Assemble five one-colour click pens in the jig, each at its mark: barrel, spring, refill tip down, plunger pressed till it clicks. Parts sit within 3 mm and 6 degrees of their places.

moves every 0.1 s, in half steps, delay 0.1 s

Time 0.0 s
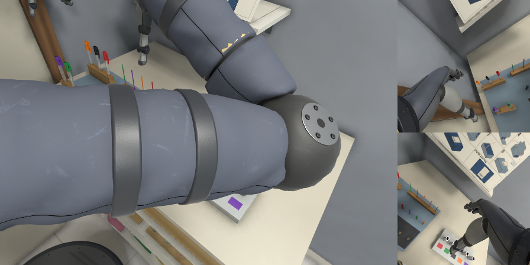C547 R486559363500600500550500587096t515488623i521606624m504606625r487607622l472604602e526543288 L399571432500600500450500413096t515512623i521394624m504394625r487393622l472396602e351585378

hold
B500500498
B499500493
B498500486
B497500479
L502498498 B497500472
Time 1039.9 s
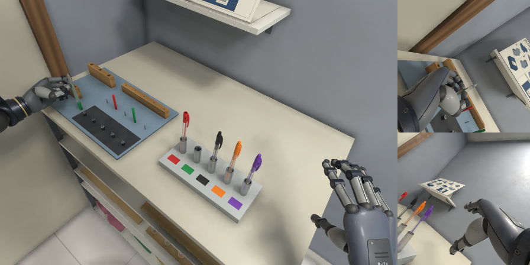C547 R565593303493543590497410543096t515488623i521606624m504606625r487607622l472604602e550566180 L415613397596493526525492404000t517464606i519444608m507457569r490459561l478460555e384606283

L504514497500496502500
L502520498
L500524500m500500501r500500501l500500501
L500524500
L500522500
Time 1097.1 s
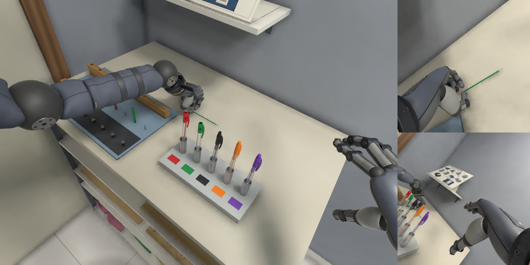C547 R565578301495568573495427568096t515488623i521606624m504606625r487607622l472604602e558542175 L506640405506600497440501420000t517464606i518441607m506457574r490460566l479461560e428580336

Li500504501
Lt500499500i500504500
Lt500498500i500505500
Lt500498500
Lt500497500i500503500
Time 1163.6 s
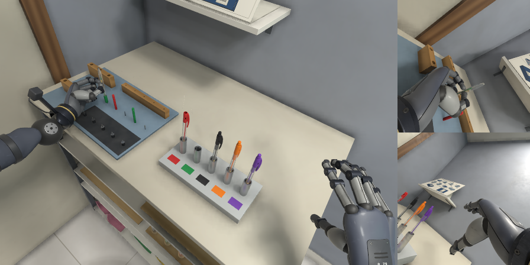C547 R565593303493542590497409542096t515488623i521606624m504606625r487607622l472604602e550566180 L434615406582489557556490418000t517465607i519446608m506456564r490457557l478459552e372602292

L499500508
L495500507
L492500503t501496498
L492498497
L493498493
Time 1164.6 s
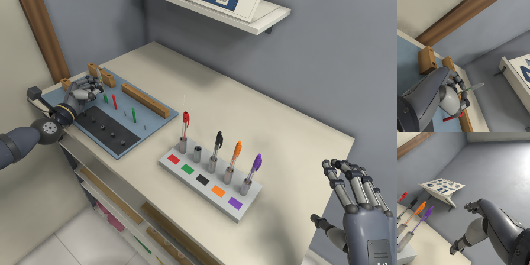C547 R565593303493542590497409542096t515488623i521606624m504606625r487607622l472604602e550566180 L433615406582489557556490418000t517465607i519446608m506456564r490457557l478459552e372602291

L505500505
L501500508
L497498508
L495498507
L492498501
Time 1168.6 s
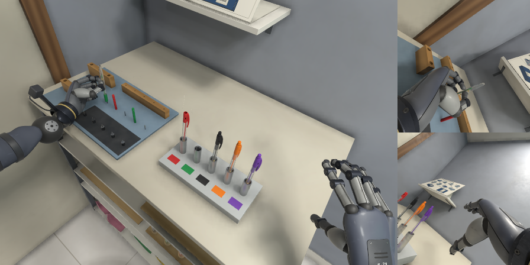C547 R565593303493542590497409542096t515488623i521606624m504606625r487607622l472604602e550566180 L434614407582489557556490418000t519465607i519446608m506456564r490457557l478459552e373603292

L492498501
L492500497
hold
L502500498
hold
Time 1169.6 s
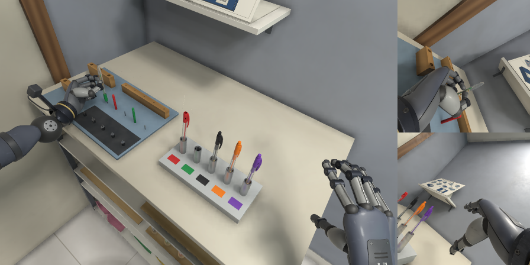C547 R565593303493542590497409542096t515488623i521606624m504606625r487607622l472604602e550566180 L433614407581488557556491418000t519465607i519446608m506456564r490457557l478459552e372602293

L498508500502500500500
L500506500
L500506500
L502506498
L504502497
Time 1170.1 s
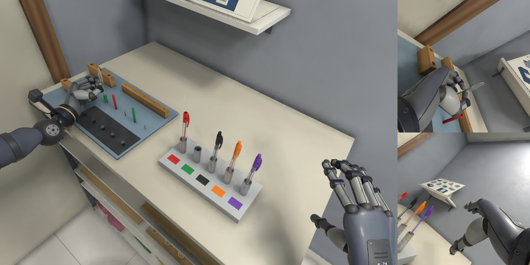C547 R565593303493542590497409542096t515488623i521606624m504606625r487607622l472604602e550566180 L433616407581486556556492417000t519465607i519446608m506456564r490457557l478459552e370601295

L505500495
hold
L504500497
L502500500500500498500
L502502500t499496498
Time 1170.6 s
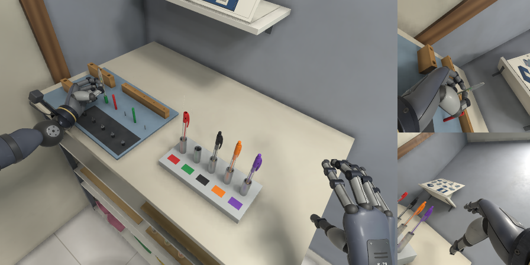C547 R565593303493542590497409542096t515488623i521606624m504606625r487607622l472604602e550566180 L434616406582486556556492417000t519465607i519446608m506456564r490457557l478459552e370601294

hold
hold
L502500500
hold
hold
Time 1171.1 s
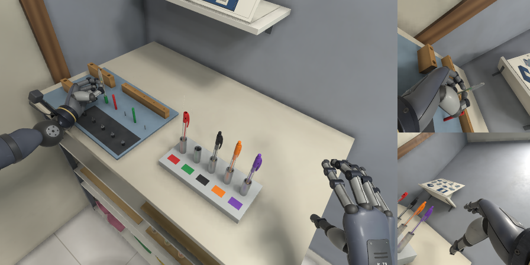C547 R565593303493542590497409542096t515488623i521606624m504606625r487607622l472604602e550566180 L434616406582486556555492417000t518465607i519446608m506456564r490457557l478459552e370601294

hold
hold
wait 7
L502498500
hold
hold
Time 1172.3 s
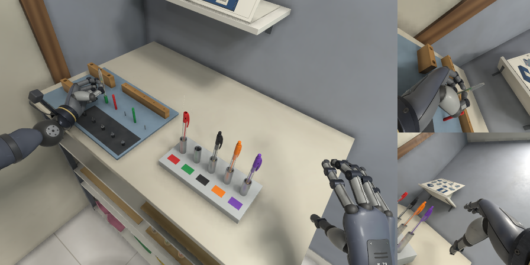C547 R565593303493542590497409542096t515488623i521606624m504606625r487607622l472604602e550566180 L434616406582487556555492417000t518465607i519446608m506456564r490457557l478459552e370601294

hold
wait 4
L500498500
hold
hold
hold
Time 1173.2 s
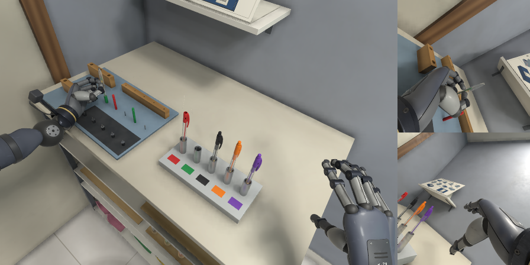C547 R565593303493542590497409542096t515488623i521606624m504606625r487607622l472604602e550566180 L434616406582486556555492417000t518465607i519446608m506456564r490457557l478459552e370601294

hold
hold
L502498500
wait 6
L500498500
hold
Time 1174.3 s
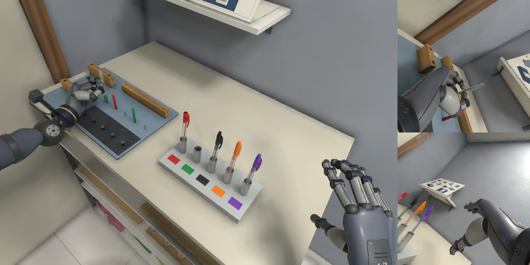C547 R565593303493542590497409542096t515488623i521606624m504606625r487607622l472604602e550566180 L434615406582486556556492417000t517465607i519446608m506456564r490457557l478459552e371602294

Lt502496498
hold
hold
hold
L500498500
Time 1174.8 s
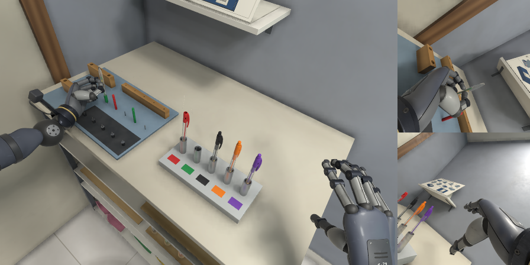C547 R565593303493542590497409542096t515488623i521606624m504606625r487607622l472604602e550566180 L434615406581486556556492417000t518465607i519446608m506456564r490457557l478459552e371602294

hold
hold
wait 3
L500498500
hold
hold
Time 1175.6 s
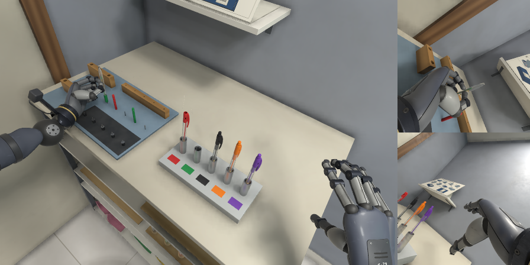C547 R565593303493542590497409542096t515488623i521606624m504606625r487607622l472604602e550566180 L434615406581486556556492417000t518465607i519446608m506456564r490457557l478459552e371602293

hold
hold
hold
hold
L500498500
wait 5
L500498500
hold
hold
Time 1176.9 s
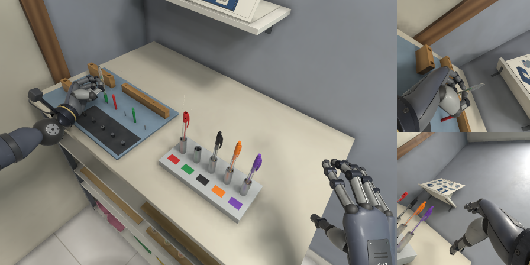C547 R565593303493542590497409542096t515488623i521606624m504606625r487607622l472604602e550566180 L434614406581486556556492417000t518465607i519446608m506456564r490457557l478459552e371602293

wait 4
L500498500
hold
hold
hold
L503502504501500496500
L505504505501500494500
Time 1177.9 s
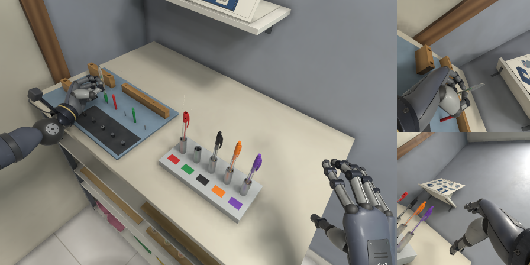C547 R565593303493542590497409542096t515488623i521606624m504606625r487607622l472604602e550566180 L434614407581485556556491417000t518465607i519446608m506456564r490457557l478459552e371602294

L503502508
L499502506500500498500
L497500505
hold
hold
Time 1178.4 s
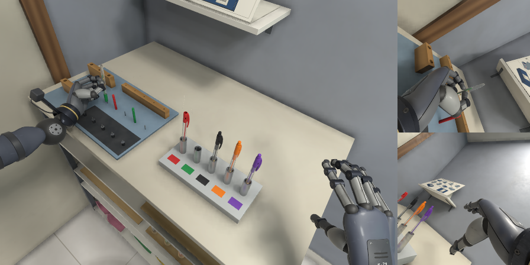C547 R565593303493542590497409542096t515488623i521606624m504606625r487607622l472604602e550566180 L434614408581483556555490417000t519465607i519446608m506456564r490457557l478459552e371601296

hold
L498500500
L494500501
L492500499
L493500497
hold
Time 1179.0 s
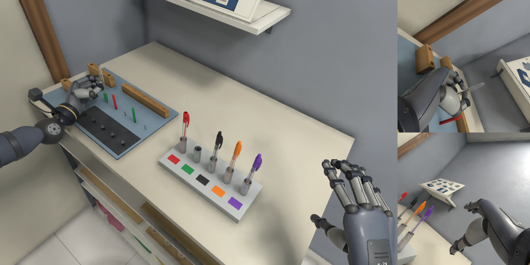C547 R565593303493542590497409542096t515488623i521606624m504606625r487607622l472604602e550566180 L433614408581483556555490417000t519465607i519446608m506456564r490457557l478459552e370601296

hold
L500500500
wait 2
L497500496
L497500494
L501500494t499495498i500504498
L503500493
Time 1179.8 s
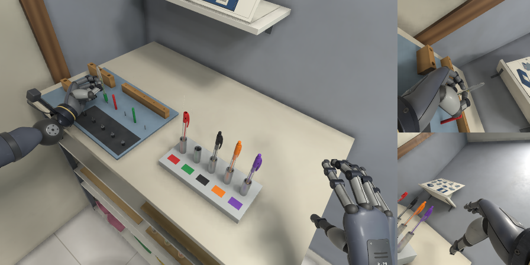C547 R565593303493542590497409542096t515488623i521606624m504606625r487607622l472604602e550566180 L433614407581483556555490417000t519465607i519446608m506456564r490457557l478459552e370601295

hold
hold
Li500503499
hold
Lt500497498i501504498
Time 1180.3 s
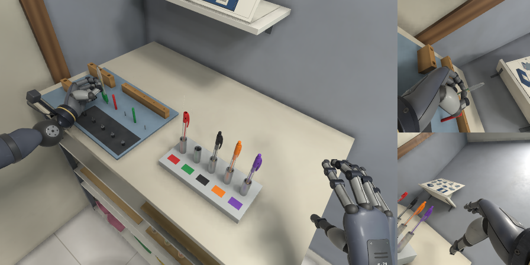C547 R565593303493542590497409542096t515488623i521606624m504606625r487607622l472604602e550566180 L433615406581483556555490417000t518463606i519448607m506456564r490457557l478459552e370601294

L504498499t500496498
L506498499
L506500499
L506500501
hold
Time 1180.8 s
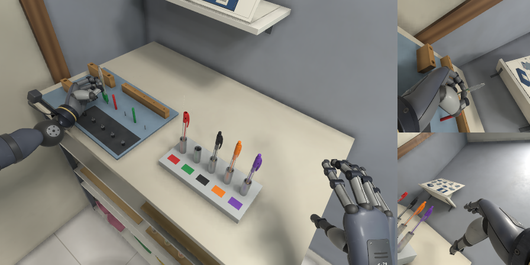C547 R565593303493542590497409542096t515488623i521606624m504606625r487607622l472604602e550566180 L434614406581483556555490417000t517463606i519448608m506456564r490457557l478459552e370601294

hold
hold
L498502500
L498504498
L496506499
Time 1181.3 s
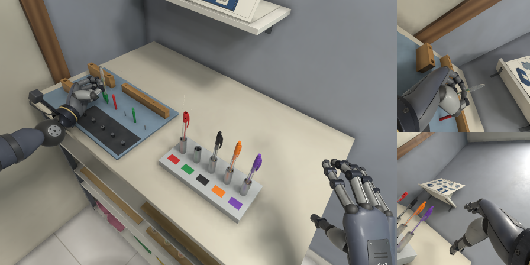C547 R565593303493542590497409542096t515488623i521606624m504606625r487607622l472604602e550566180 L434615406581483556555490417000t517463606i519448608m506456564r490457557l478459552e371601294

L496508499
L496508499
L498510498
hold
L502506500
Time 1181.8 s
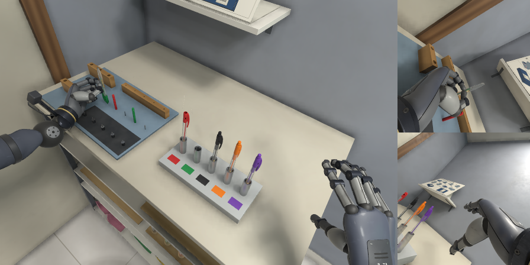C547 R565593303493542590497409542096t515488623i521606624m504606625r487607622l472604602e550566180 L433616406581483556555490417000t517463606i520448608m506456564r490457557l478459552e370601295

hold
hold
hold
Lt501497499i500503499m500500501r500500501
Lt501498499i500502499m500500502l501500501
Lm500500503r500501502l501500502
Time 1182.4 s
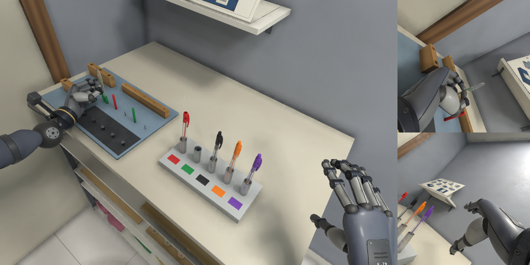C547 R565593303493542590497409542096t515488623i521606624m504606625r487607622l472604602e550566180 L433616406581484556555491417000t517463606i519448608m506456565r490458558l478459552e369601295

Lm500500503r500501503l500501502
Lt500499499i500501499m500500503l500501502
Lm500500503r500501502l500501502
Lr500500502
Lt500499500m500500501r500500501
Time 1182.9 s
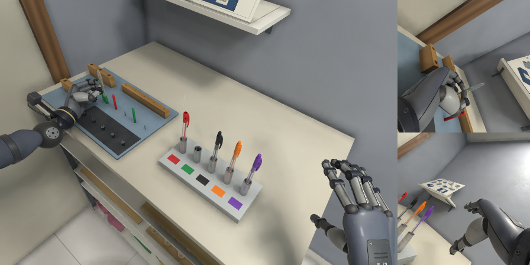C547 R565593303493542590497409542096t515488623i521606624m504606625r487607622l472604602e550566180 L433616406581484556555491417000t518463606i519448608m507456569r490459561l478461556e369601295

Lt500500501i500500501m500500498r500500499l500500499
Lt500502500i500498500
Lt500503500i500497500
Lt500505500i499495500
Lt500506500i499491500m500500502r500500502l501500502
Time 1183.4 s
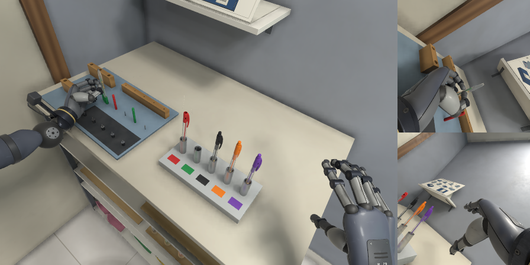C547 R565593303493542590497409542096t515488623i521606624m504606625r487607622l472604602e550566180 L433616406581484556555491417000t518465606i519446608m507456568r490459560l478461555e369601295

Lt500503500i499492500m500500505r500501503
Lr500501504l501501502
Lm500500504r500500502l500500502
Lr500500502l500500502
hold
Ll501500501
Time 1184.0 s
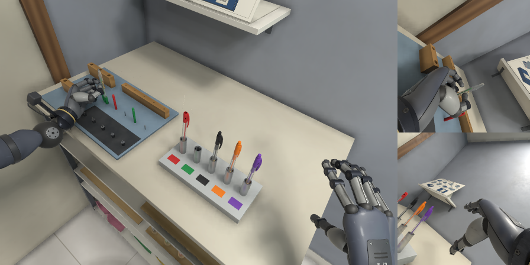C547 R565593303493542590497409542096t515488623i521606624m504606625r487607622l472604602e550566180 L433616406581484556555491417007t518469606i518437608m507457574r490460565l478461559e369601295

Lr500500501
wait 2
L506498501500498500500
L509494505500498502500
L511492504499498504500
L509490505499498504500
L505494503
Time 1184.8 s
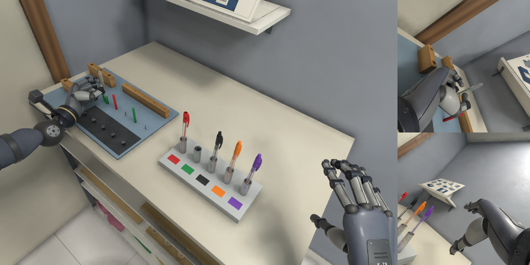C547 R565593303493542590497409542096t515488623i521606624m504606625r487607622l472604602e550566180 L434616407581486556556491417007t518469606i518437608m507457574r490460566l479461559e371602294

hold
hold
hold
L500500498
L499500496t500496500i500504500
